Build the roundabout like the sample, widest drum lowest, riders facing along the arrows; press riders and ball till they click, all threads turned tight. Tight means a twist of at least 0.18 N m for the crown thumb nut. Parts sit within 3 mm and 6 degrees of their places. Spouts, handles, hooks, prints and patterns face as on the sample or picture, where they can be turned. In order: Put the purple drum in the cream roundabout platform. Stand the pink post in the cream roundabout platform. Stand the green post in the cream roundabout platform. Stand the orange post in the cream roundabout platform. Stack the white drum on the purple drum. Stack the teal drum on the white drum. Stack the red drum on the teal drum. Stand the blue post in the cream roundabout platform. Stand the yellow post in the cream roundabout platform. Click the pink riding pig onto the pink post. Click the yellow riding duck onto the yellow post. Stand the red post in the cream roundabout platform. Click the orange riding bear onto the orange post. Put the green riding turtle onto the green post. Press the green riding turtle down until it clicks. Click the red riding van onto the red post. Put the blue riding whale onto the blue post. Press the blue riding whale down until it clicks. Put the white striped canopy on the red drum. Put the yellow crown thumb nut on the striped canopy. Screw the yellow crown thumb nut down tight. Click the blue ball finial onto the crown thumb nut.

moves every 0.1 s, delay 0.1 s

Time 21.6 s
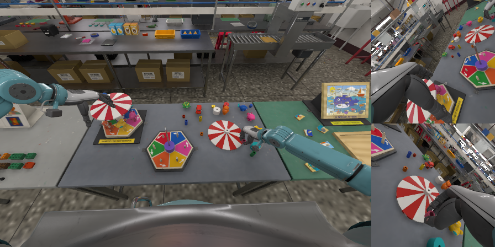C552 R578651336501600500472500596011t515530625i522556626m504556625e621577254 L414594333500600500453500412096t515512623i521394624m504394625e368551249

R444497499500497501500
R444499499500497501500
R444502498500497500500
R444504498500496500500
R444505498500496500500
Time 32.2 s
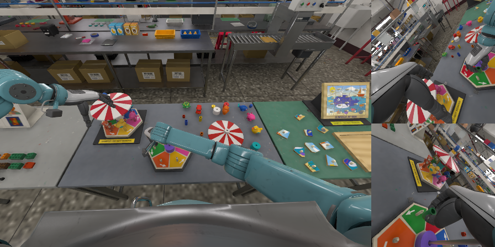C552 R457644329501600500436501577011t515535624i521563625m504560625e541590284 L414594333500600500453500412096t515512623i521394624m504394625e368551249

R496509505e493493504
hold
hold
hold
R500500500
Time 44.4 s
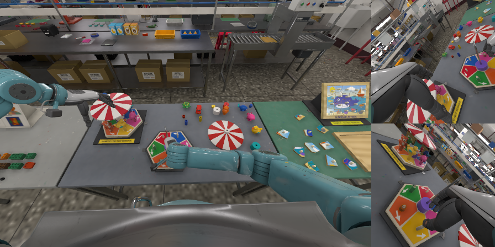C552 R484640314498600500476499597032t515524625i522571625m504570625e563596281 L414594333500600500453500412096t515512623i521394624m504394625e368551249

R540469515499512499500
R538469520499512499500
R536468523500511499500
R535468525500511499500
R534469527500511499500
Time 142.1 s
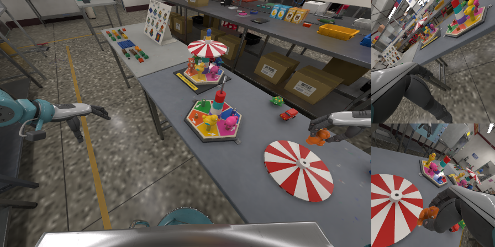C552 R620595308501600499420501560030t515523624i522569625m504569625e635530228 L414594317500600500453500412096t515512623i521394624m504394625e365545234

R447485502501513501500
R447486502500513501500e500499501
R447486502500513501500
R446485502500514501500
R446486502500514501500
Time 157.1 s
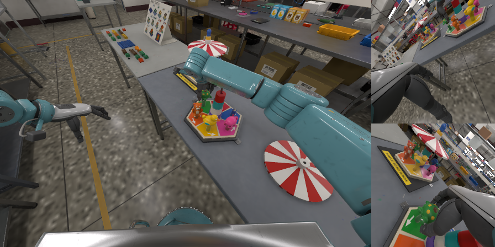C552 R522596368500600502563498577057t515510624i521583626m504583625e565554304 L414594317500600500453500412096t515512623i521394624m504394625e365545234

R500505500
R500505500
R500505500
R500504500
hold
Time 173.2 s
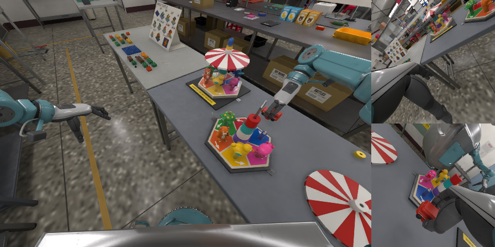C552 R592600340498600500426499433034t515522624i521571625m504571625e605540291 L414594317500600500453500412096t515512623i521394624m504394625e365545234

R462499498500482499500
R461500496500482499500
R463500494500483500500
R471499494500487500500
R480499495500491500500
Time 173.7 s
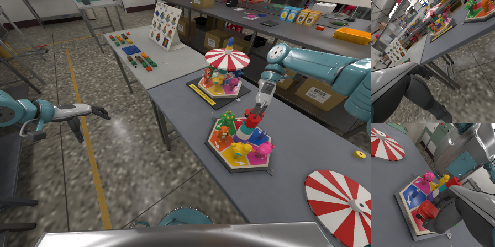C552 R573599339500600500451500413034t515522624i521571625m504571625e598538296 L414595317500600500453500412096t515512623i521394624m504394625e365545234

R490500497500495500500
hold
hold
R500500500
Rt504531490i499480494m500489497
R500501500499500501500t505534488i499478493m500488496
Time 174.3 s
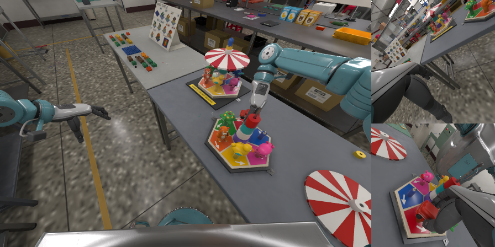C552 R569599337500600500457500410034t515522624i521571625m504571625e596538297 L414594317500600500453500412096t515512623i521394624m504394625e365545234

R500502499499499501500t504535487i499477493
R500503499t504535487m500488496
R500504499
R500506500
R500506500
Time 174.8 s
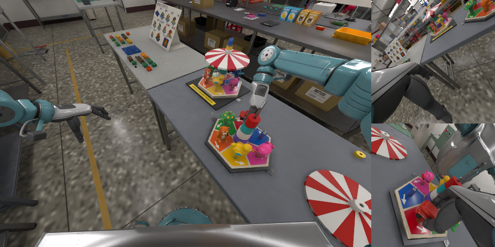C552 R569601337499600499458499409033t516522624i521571625m504571625e596538297 L414595317500600500453500412096t515512623i521394624m504394625e365545234

R500505500
R500505500
R500506500e498499501
R500508500
R500510500
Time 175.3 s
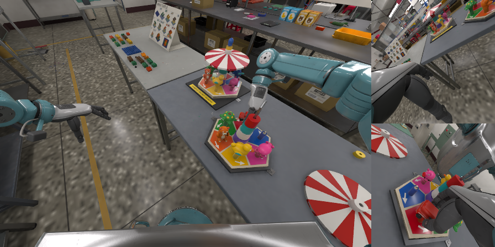C552 R569603337499600499457499410034t516522624i521571625m504571625e595539297 L414595317500600500453500412096t515512623i521394624m504394625e365545234

R501512500
R501514500
R501515500
R501516500
R501517500
R501519500t502534488m500487496
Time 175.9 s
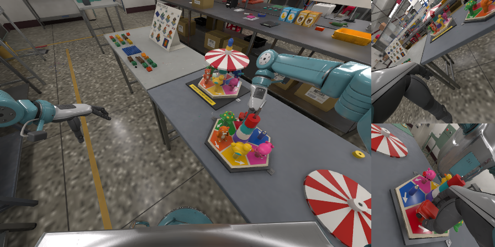C552 R569604338499600500458499409034t516522624i521571625m504571625e595540298 L414595317500600500453500412096t515512623i521394624m504394625e365545235

R501501502500500500500 L501501502
R501501501
hold
hold
hold
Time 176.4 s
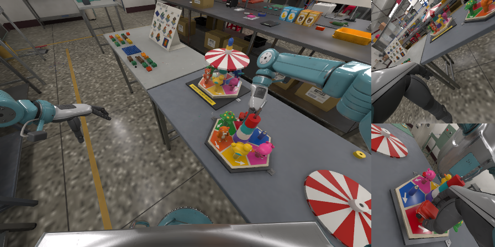C552 R569603337499600500458499409034t516522624i521571625m503571625e596539297 L414595317500600500453500412096t515512623i521394624m504394625e365545234

hold
R500501500
R500499500
hold
hold
R500498500
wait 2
R500499500500500500500t502527492i499482495m501490497
Rt501509498i500494499m500497499
Rt500499500i500501500m500501500
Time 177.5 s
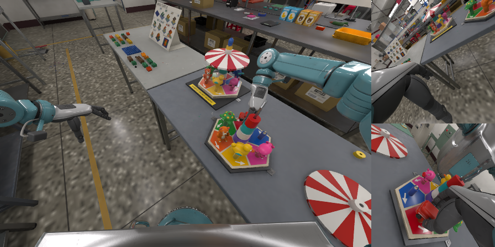C552 R569603337499600499457499409034t516522624i521571625m504571625e596539297 L414595317500600500453500412096t515512623i521394624m504394625e365545234

R500498500t500499500i500501500
R500497501t500499500i500502500m500502500
R500495501t500498500i500502500m500502500
R500490502t500495500i500506500m500505500
R501483504t500493500i500507500m500507500
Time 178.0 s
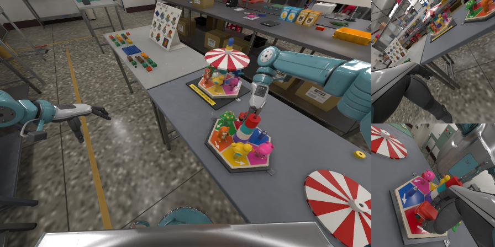C552 R569601337499600500458499409040t516519624i521574625m504574625e596539297 L414595317500600500453500412096t515512623i521394624m504394625e365545234

R500476511500501499500t499495500i500505500
R499471518500503499500
R495466522500508500500
R491462520500513500500
R484458511500515500500t500501500m501500500e487479504
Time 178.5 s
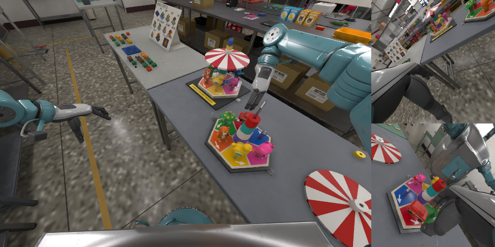C552 R567585345499600500450499413052t515513624i521580625m503580625e588534300 L414595317500600500453500412096t515512623i521394624m504394625e365545234

R479457502500516499500
R477457495500516499500
R477459491500515500500
R481467491500512501500
R486477494500513501500
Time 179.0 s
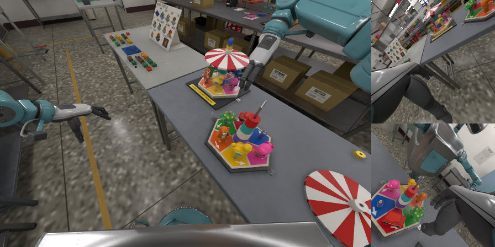C552 R556563345500600500428500431051t515514624i521580625m504580625e589523299 L414595317500600500453500412096t515512623i521394624m504394625e365545234

R493488497500527500500e526489484
R498496499500543500500e542492473
R501500499500552501500e547495467 Le500500500
R501501500500554501500
R500501501500553500500
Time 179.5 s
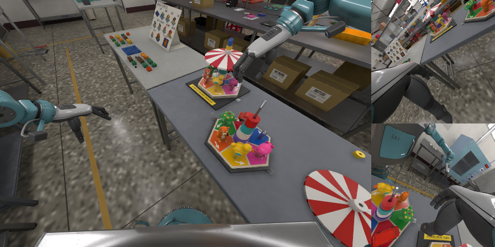C552 R553558344501600500400501492051t515514624i521580625m504580625e605518288 L414595317500600500453500412096t515512623i521394624m504394625e365545234

R500500500501549501500e525488469
R500500500501531502500
R500500500500512501500
hold
R500500500
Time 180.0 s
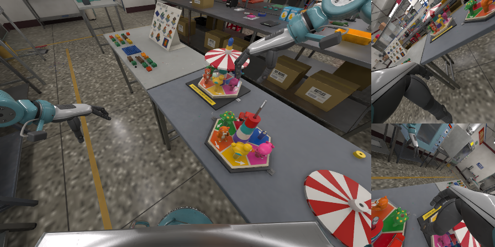C552 R553558344500600500412500548051t515514624i521580625m504580625e616514276 L414595317500600500453500412096t515512623i521394624m504394625e365545234

B500500499
B501501493
B503503482
B505505470
B506506458
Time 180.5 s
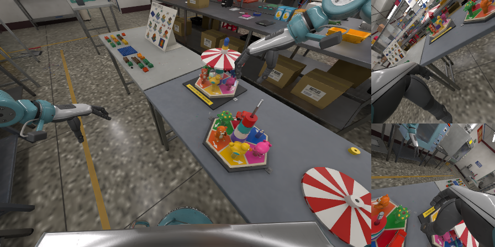C552 R553558344500600500412500548051t515514624i521580625m504580625e616514277 L414595317500600500453500412096t515512623i521394624m504394625e365545232

B508508448
B509509439
B510510433
B511511429
B512511427
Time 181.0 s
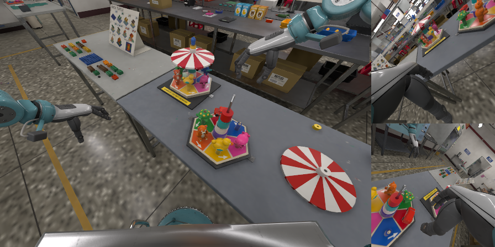C552 R553558344500600500412500548051t515514624i521580625m504580625e615514278 L414595317500600500453500412096t515512623i521394624m504394625e365545230

B512511427
B511510429
B510509434
B509509441
B507508449
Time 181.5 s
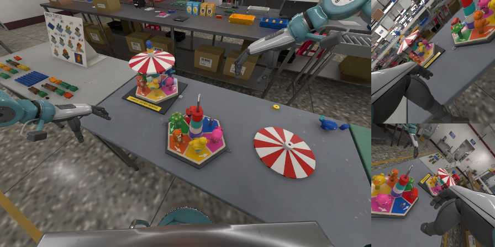C552 R553558344500600500412500547051t515514624i521580625m504580625e615514278 L414595317500600500453500412096t515512623i521394624m504394625e365546230

B506506460
B504504472
B502502484
hold
hold
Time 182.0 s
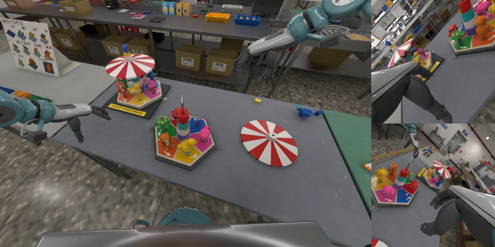C552 R553558344500600500412500547051t515514624i521580625m504580625e616514276 L414595317500600500453500412096t515512623i521394624m504394625e365545234

hold
hold
R507495501500503500500t500498500i500502500m500501500
R515492502499507501500t500493500i500507500m500507500
R525498503498513501500t500487500i500512500m500513500
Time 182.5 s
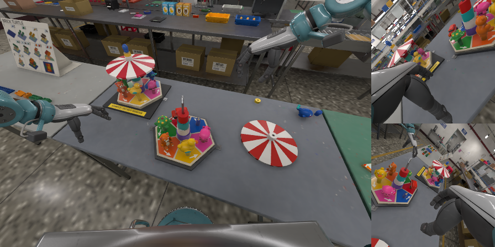C552 R555557344500600500414500550052t515513624i521581626m504581625e617514275 L414595317500600500453500412096t515512623i521394624m504394625e365545234

R531507504498517501500t500485500i500515500m500515500
R533513504498518501500i500510500
R533516504498519502500e512507485
R533517505499519502500e511505484
R533517504499519502500e511509485
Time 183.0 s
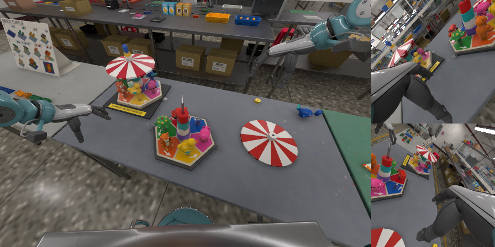C552 R572562346496600497434500575084t515497624i521596626m504596625e623517268 L414595317500600500453500412096t515512623i521394624m504394625e365545234

R532517504499519502500e510511487
R532517504499519502500
R532517504499519501500
R532518504499519502500
R532518504499519502500
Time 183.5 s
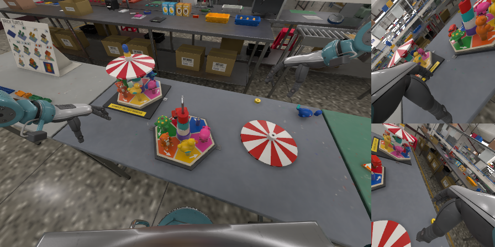C552 R589571348491600497465500593085t515497624i521596626m504597625e628522261 L414595317500600500453500412096t515512623i521394624m504394625e365545234

R532517504499519502500
R532517504499519502500
R532517504500519502500e505514493 Le500500500
R532517504500519502500
R533518503500519502500
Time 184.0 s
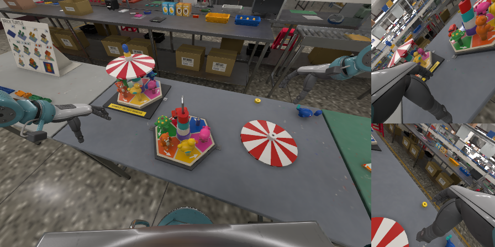C552 R606581350486599500500500600085t515497624i521596626m504597625e631528256 L414595317500600500453500412096t515512623i521394624m504394625e365545234

R532517503501519502500
R532517503501519502500
R532517504501519502500
R532517504501519502500
R531517503501519502500
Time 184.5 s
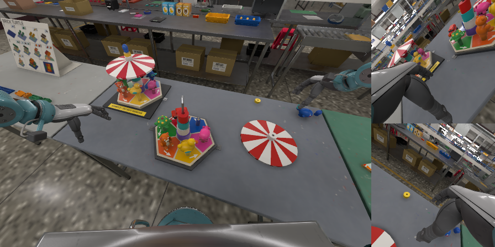C552 R624590353482598507535500594085t515497624i521596626m504597625e632532255 L414595317500600500453500412096t515512623i521394624m504394625e365545234

R531518503501519502500
R532518504502519502500
R532517504502519501500
R531517503502519501500
R529516503502518502500
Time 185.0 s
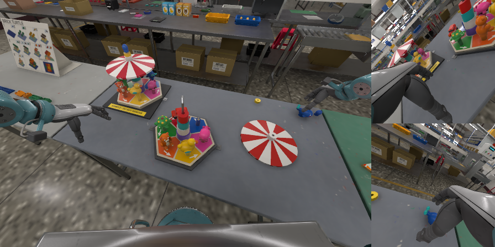C552 R641599355482597515566500575085t515497624i521596626m504597625e631534257 L414595317500600500453500412096t515512623i521394624m504394625e365545234

R525513503501515501500
R518510502501511500500
R509505501501506500500
R503501500
hold
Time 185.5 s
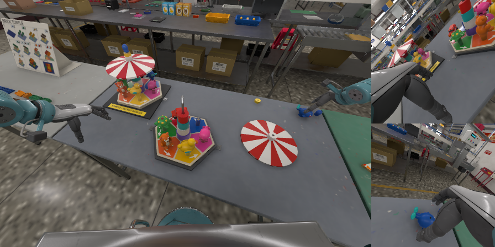C552 R651605356484596521580500560085t515497624i521596626m504597625e629536262 L414595317500600500453500412096t515512623i521394624m504394625e365545234

hold
R499514500t500507500i500496500m500495500
R499526500t500513500i500490500m500489500
R500525500499500500500t500513500i500489500m500488500
R500517499t500512500i500490500m500488500
R499508499t500512500i500489500m500488500
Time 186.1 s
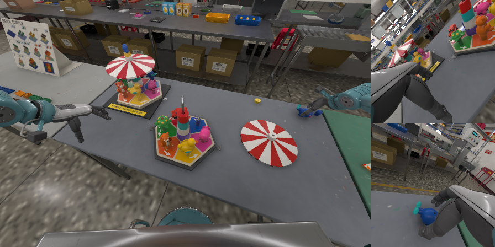C552 R651613356484597520580500560065t515507624i521588626m504587625e628538264 L414595317500600500453500412096t515512623i521394624m504394625e365545234

Rt500511500i500489500m500488500
R501500500t500498500m500499500
Rt500506499i500499499m500499499
Rt501515498i499496499m500498498
Rt501521497i499493499m500495499
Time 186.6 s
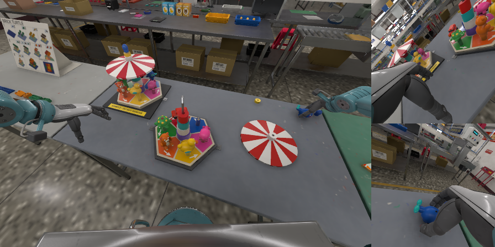C552 R651615356484597520580500560052t515511624i521578626m504579626e627539265 L414595317500600500453500412096t515512623i521394624m504394625e365545234

R499499500i499490499m500494499
R496492500498500499500t501518497i500487498m500491498
R492486500496500497500
R483485500492500494500
R477487500489500491500
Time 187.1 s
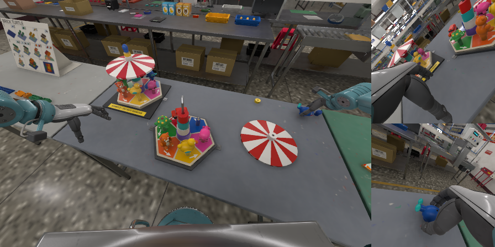C552 R649612355486598517580500560049t515516624i522580625m504579625e627538265 L414595317500600500453500412096t515512623i521394624m504394625e365545234

R476490500488500491500
R479493499490496492500
R487497499494479495500
R495500499498463498500
R500500499500460500500
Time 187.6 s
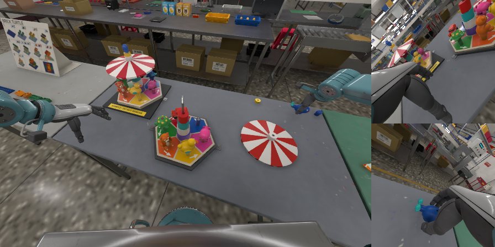C552 R639607354500600500571500570048t515516624i522580625m504579625e626534268 L414595317500600500453500412096t515512623i521394624m504394625e365545234

R501500499500463501500
R500500500500466501500
R501499500500468500500
R501500500500468500500
R500500501500468500500e495515508
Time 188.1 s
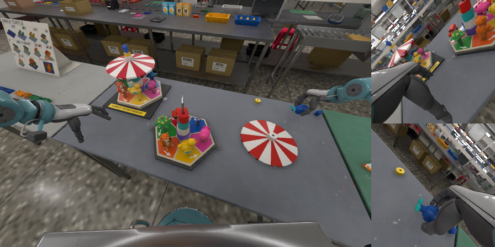C552 R639607354500600499512501599048t515516624i522580625m504579625e629537262 L414595317500600500453500412096t515512623i521394624m504394625e365545234

R500499501501467500500
R500500500501467500500e487520521
R498500500501468500500
R486499497500474500500
R472494497499482501500
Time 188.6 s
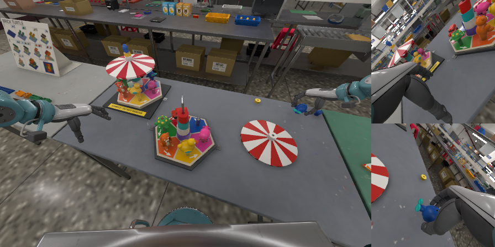C552 R639607354500600500454500589048t515516624i522579625m504579625e623546272 L414595317500600500453500412096t515512623i521394624m504394625e365545234

R460492494498484502500
R451492493498482502500
R447492494498481502500
R446492494497481502500
R446492493497481502500
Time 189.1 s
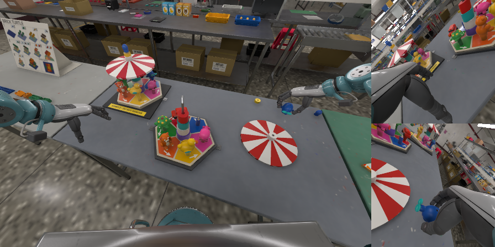C552 R617604351497600497426500568048t515516624i522579625m504579625e623545271 L414595317500600500453500412096t515512623i521394624m504394625e365545234

R446492493497481503500e493497511
R446493494497481502500e490496515
R446493494497481502500e488498517
R446493494497481502500e485500520
R446492494497481501500e482500521
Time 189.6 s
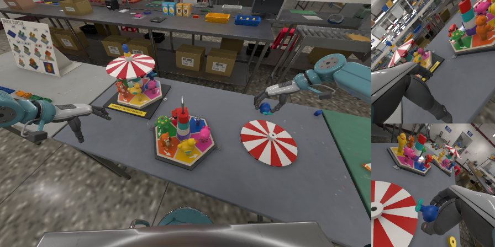C552 R587600348497599490407501537048t515516624i522579625m504579625e619544277 L414595317500600500453500412096t515512623i521394624m504394625e365545234

R446492493497481501500e479499523
R445493493496481501500e475499525
R446493494496481501500
R446492494497480500500
R446492493497481500500
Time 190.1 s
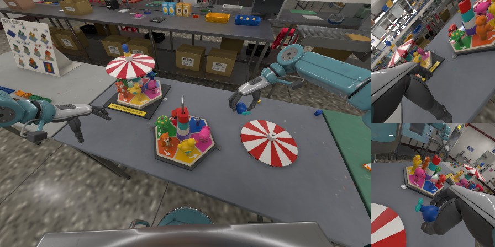C552 R558596344500599483400500502048t515516624i522579625m504579625e607544289 L414595317500600500453500412096t515512623i521394624m504394625e365545234

R445493493497481500500e458497525
R445494494497481500500e453496524
R446495494497481499500e448497521
R449499493497482499500e446500517
R455503494498484499500e448501512
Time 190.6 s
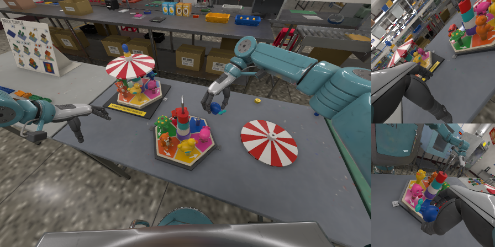C552 R529592340508597479406500466048t515516624i522579625m504579625e583543302 L414595317500600500453500412096t515512623i521394624m504394625e365545234

R469508496498488499500
R482511498499492499500
R492509499
R498503499500499500500
Ri498488498m501492499
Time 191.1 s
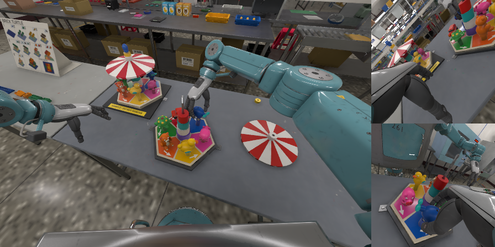C552 R514596338514597478415500448048t515516624i522579625m504579625e564544305 L414595317500600500453500412096t515512623i521394624m504394625e365545234

hold
hold
R501502500501501502500
R502504500501501503500
R502506500501501502500
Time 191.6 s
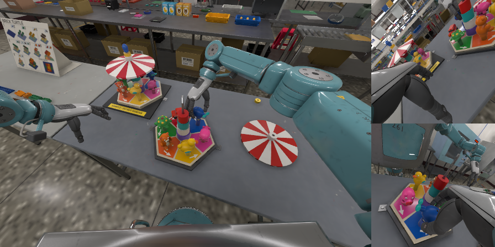C552 R514596338512597479414500448049t515516624i521579625m504579625e565544305 L414595317500600500453500412096t515512623i521394624m504394625e365545234

R500506500
R500506500
R500506500
R500505500
hold
